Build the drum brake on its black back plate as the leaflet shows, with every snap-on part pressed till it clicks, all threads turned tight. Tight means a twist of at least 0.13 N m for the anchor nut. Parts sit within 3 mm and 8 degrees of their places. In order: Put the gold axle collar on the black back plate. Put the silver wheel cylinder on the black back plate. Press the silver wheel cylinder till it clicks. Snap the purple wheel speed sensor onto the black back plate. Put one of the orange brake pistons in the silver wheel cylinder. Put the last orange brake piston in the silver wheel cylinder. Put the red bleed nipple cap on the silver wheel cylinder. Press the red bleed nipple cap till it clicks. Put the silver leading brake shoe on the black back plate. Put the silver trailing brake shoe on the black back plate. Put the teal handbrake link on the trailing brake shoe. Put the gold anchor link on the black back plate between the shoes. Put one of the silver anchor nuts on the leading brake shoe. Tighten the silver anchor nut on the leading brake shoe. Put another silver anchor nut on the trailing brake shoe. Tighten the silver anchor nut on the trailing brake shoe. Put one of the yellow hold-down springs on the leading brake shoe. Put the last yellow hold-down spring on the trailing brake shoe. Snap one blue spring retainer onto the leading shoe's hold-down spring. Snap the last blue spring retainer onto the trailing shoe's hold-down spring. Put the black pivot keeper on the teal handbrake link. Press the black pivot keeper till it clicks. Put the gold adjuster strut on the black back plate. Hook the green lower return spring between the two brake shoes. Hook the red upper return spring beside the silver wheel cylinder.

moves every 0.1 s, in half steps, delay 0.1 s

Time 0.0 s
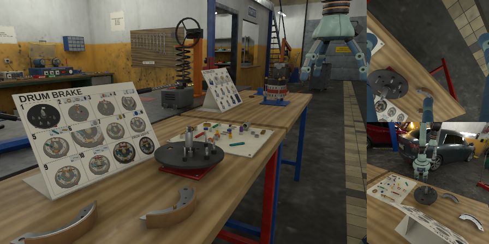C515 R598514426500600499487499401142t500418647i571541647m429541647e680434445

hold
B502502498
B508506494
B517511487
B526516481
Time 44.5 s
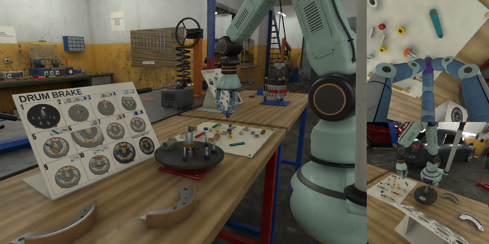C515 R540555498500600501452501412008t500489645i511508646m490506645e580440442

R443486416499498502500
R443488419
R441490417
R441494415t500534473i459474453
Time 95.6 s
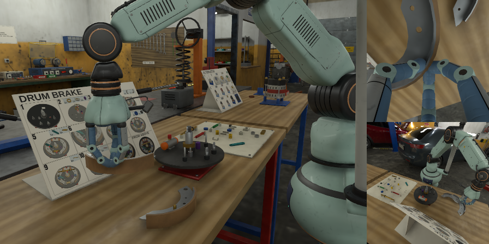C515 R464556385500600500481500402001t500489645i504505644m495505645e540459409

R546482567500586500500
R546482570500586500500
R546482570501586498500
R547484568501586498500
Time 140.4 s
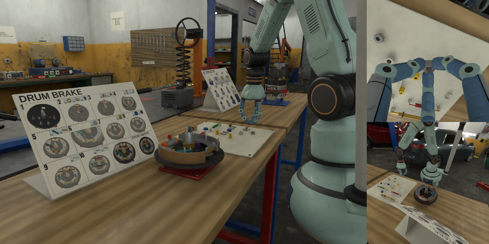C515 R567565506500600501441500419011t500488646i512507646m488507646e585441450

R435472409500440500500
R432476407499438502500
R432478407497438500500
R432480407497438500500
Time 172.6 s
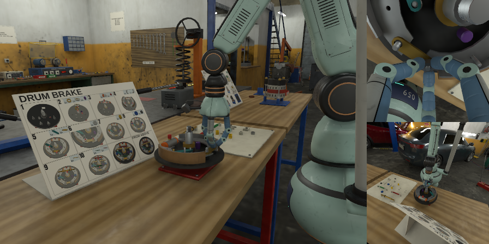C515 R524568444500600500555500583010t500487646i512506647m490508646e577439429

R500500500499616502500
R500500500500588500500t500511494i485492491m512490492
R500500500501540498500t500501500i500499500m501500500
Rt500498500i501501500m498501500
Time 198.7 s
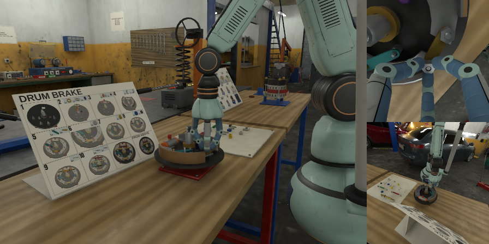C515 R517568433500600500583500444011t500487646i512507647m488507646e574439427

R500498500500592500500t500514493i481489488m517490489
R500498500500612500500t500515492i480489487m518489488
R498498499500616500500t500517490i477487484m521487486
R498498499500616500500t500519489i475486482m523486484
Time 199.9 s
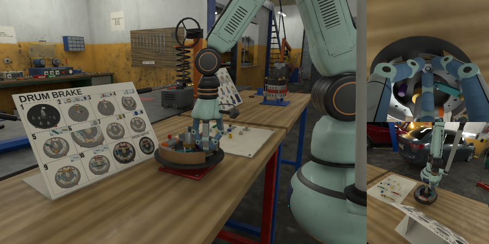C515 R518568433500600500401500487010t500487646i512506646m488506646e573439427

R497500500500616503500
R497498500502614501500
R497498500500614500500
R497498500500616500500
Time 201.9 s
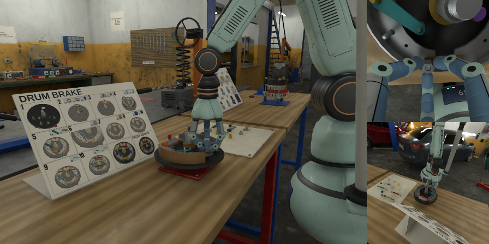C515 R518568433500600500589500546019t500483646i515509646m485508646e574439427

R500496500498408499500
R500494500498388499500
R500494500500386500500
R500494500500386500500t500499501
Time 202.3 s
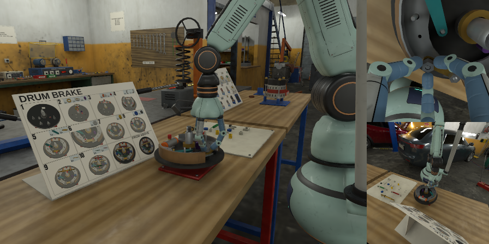C515 R517566433500600500531500595020t500482646i516509646m484509646e575439427

R500496500500386500500
R500498500500386500500
R500500500500384500500
R500500500500386500500
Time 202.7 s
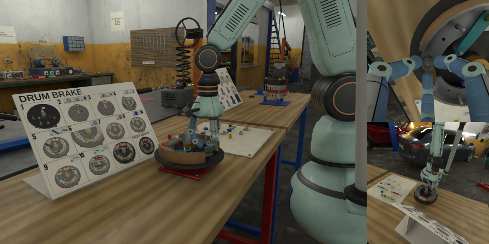C515 R517566433500600500447500585020t500482647i516509646m484509646e575439427

R500500500501386498500
R500500500501386498500
R500500500498384499500
R500500500498386499500
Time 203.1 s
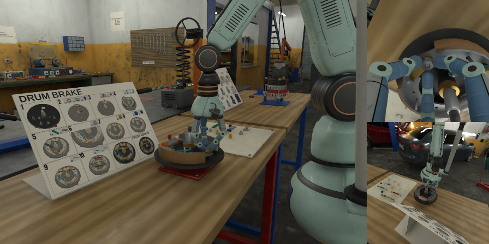C515 R518566433500600500401500514020t500482647i516509646m484509646e575439427

R500500500500386500500
R500500500500384500500
R500500500500386500500
R500500500500386500500
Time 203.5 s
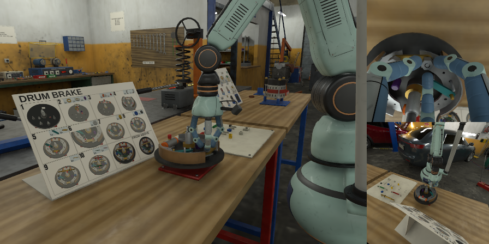C515 R517566433500600500426500432020t500482647i516509646m484509646e575439427

R500500500501388498500
R500502500501386498500
R500504500500386500500
R502504501500388500500
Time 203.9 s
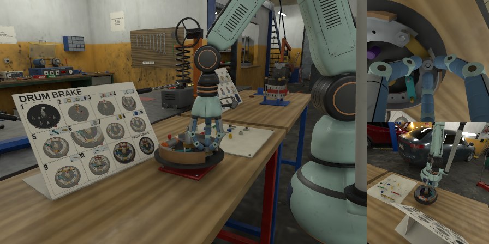C515 R517566433500600500504500400020t500482647i516509646m484509646e575439427

R502504501500386500500
R500506500500384500500
R500506500500394500500
R500504500500434500500m499502501
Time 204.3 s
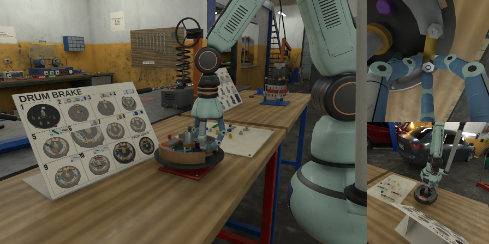C515 R518567433500600500571500430019t500482647i516509646m485508645e574439427

R498502499500478500500
hold
R500500500500500500500
hold
Rt500505500i497498500m504498500
hold
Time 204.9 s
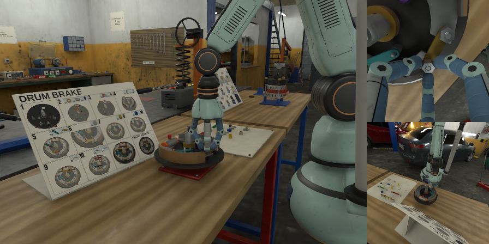C515 R518568433500600500583500445021t500482647i516509646m484510646e574439427

Rt500505500i497498500m504497500
Rt500501500i501500500m504497500
Rt500505497i495497497m505497497
Rt500513493i485491491m515491490
Rt500516491i481489488m518489487
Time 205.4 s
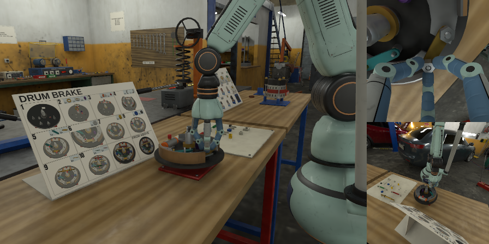C515 R517568433500600500583500445013t500486647i514508646m488507647e574439427

Rt500515492m517490489
R500498500500508500500i482490489m517490489
R500498500500548500500t500515492
R500498500500592500500i481489489m518489488
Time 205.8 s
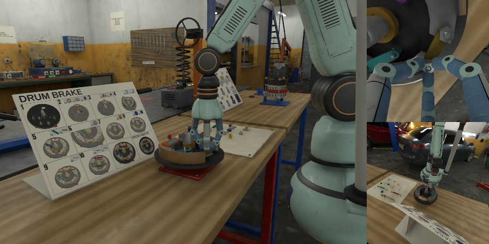C515 R517568433500600500574500433011t500487646i513507645m489507646e573439427

R500498500500612500500t500517491i480489487m519488487
R500500500500614500500t500518490i478488486m520487486
R500498500500616500500t500519489i477488484m522486484
R500498500500616500500t500520489i475487483m523486483
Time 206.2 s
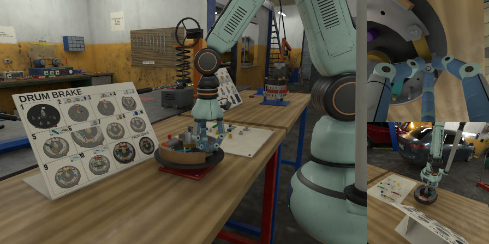C515 R517568433500600500497500400011t500487646i513507646m489507646e573439427

R500498500500614500500t500520488
R501498498500612500500
R501498498502616501500
R498498499500616500500
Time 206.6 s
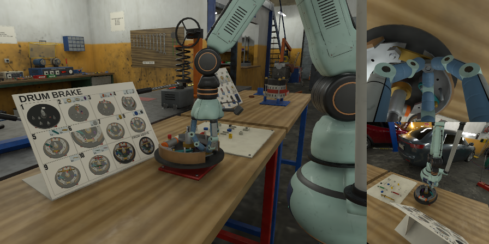C515 R518568433500600500421500438011t500487646i512507646m489507646e574439427

R498498499500614500500
R498498499500616500500
R498498499499612502500
R498500499500614503500
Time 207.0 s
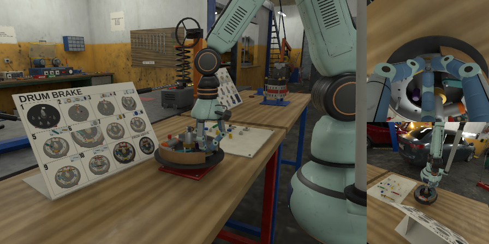C515 R518568433500600500402500519011t500487646i512507645m489507646e573439427

R498498499502616501500
R498498499500614500500
R497500500500616500500
R497500500500616500500
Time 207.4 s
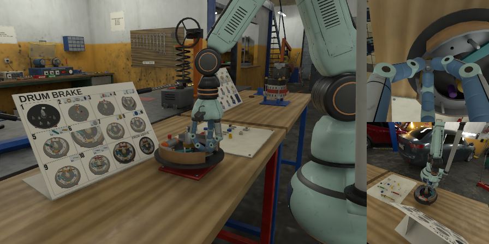C515 R518568433500600500453500588011t500487646i512507645m489507646e573439427

R497498500499614502500
R497498500500614503500
R497500500502614501500
R499500502500612500500
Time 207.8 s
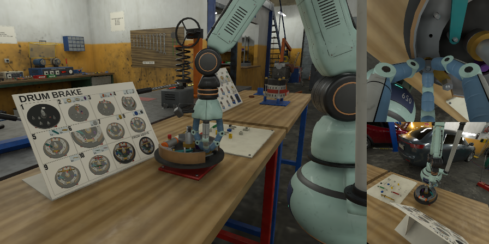C515 R518568433500600500527500596011t500487646i512507645m488507646e573439427

R499498502500614500500
R499498502500606500500t500515492i482489489m519489488
R499500502500566500500t500505498i493496497m507496497
R500500500500522500500t500499500i501500500m499500500
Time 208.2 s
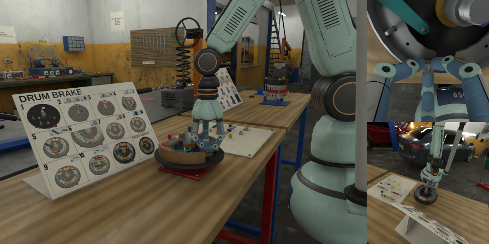C515 R518568433500600500589500546011t500487646i512507646m488507646e573439427

Rt500497500i502501500m498501500
hold
hold
R500500500500490500500
R500496500500450500500
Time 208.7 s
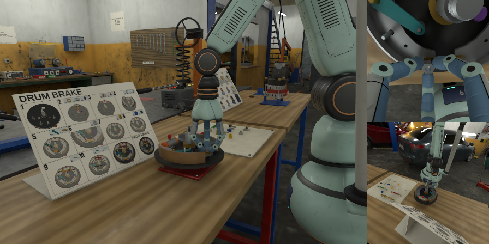C515 R518568433500600500589500545016t500484646i514508646m486508646e573439427

R500494500500408500500
R500492500500390500500
R500492500500386500500
R500494500500386500500
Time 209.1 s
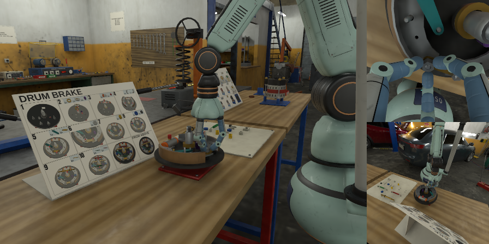C515 R518567433500600500541500591017t500484646i514509646m485508646e575439427

R500496500500386500500m500500499
R500498500500384500500t500499500i501500500m499501500
R500500500500386500500t500498500
R499500502500386500500
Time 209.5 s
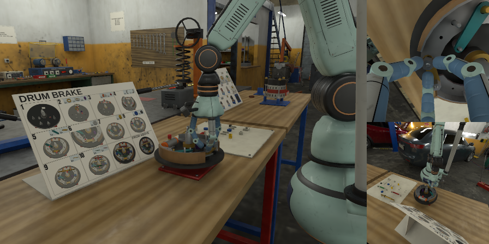C515 R518566433500600500456500590018t500483646i515508646m485509646e575439427

R499500502501386498500i501501501
R500500500501384498500m499500500
R501500498498386499500
R500500500498386499500
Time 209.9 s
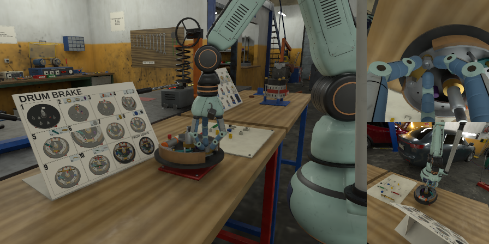C515 R518566433500600500403500524020t500482646i516509647m485509646e575439427

R500500500500386500500
R500500500500386500500
R500500500500386500500
R500500500500386500500
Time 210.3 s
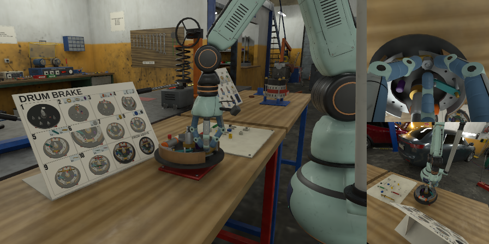C515 R518566433500600500413500450021t500482646i516509647m484509646e575439427

R500500500501388498500
R500502500501386498500
R500504500500386500500
R500506500500384500500
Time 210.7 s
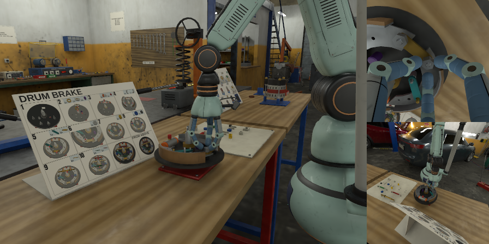C515 R517566433500600500492500400021t500482646i516509647m484509646e575439427

R500506500500384500500
R500506500500386500500
R500506500500394500500m500502501
R501506498500436500500
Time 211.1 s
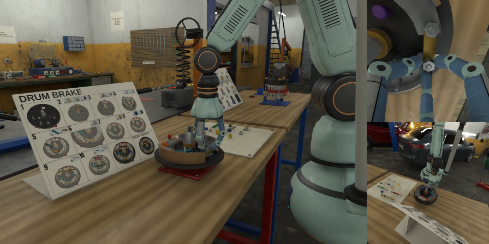C515 R517567433500600500571500430019t500482646i516510647m485506645e574439427

R501504498500478500500m498503502
R500500500500496500500m498502501
hold
hold
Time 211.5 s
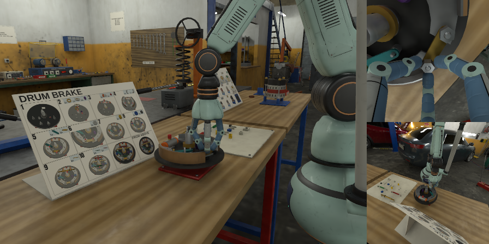C515 R518568433500600500584500445021t500482646i516510647m484510647e573439427

Rt500504501i495497500m504497500
hold
Rt500504500i495497499m505496499
Rt500503499i499499499m505497499
Rt500505498i493496497m506496497
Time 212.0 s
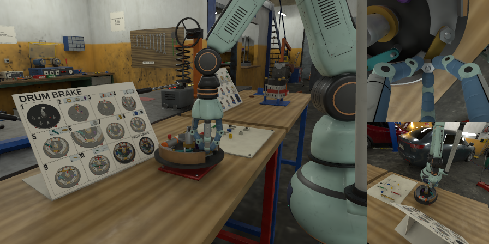C515 R518568433500600500583500445014t500485647i513508647m488507647e573439427

Rt500512494i484490490m515491491
R500500500500508500500t500516491i479487486m519489487
R500500500500548500500i480488487
R500500500500592500500t500515492
R500498500500610500500t500516492i479488487m519488488
